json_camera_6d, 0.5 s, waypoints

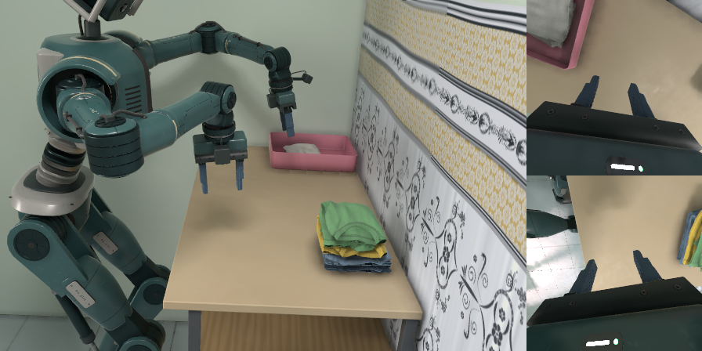R -91 22 1246, 1 87 50, 98 -10 16, 66. L 73 -136 1650, 16 90 40, 19 37 -91, 53. Base. Camera 646, 6 -93 -37
{"right": {"position": [-0.091, 0.022, 1.246], "rotation": [-0.185, -0.491, 0.851, 0.983, -0.101, 0.155], "gripper": 0.066}, "left": {"position": [0.073, -0.136, 1.650], "rotation": [0.968, -0.225, 0.114, 0.193, 0.370, -0.909], "gripper": 0.053}, "base": [0.000, 0.000, 0.000]}

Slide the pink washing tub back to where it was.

{"right": {"position": [-0.091, 0.022, 1.246], "rotation": [-0.177, -0.488, 0.855, 0.984, -0.097, 0.148], "gripper": 0.066}, "left": {"position": [0.042, -0.129, 1.622], "rotation": [0.957, -0.239, 0.167, 0.249, 0.368, -0.896], "gripper": 0.059}, "base": [0.000, 0.000, 0.000]}
